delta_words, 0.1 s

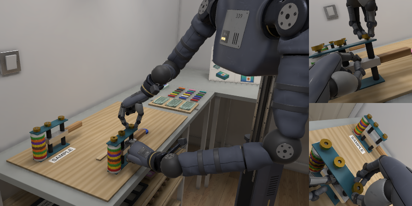R -71 429 912, 0 100 -1, -100 0 3, 18, tips 15 29 124, 24 62 125, 7 63 125, -10 43 56, -22 42 51. L -45 531 850, -23 72 65, 77 54 -33, 0, tips 33 -78 94, 29 -110 121, 6 -40 64, -10 -37 59, -22 -38 54. Camera 1423, 1 35 94, 100 -4 0

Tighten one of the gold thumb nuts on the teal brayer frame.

R left 2 away 1 cw 4 close 15t501513497i498495499m500494498r500500500l500500500 L right 2 down 14 near 2 tipnear 2 tipright 2t500500500i494527505m500500500r500500500l501501500
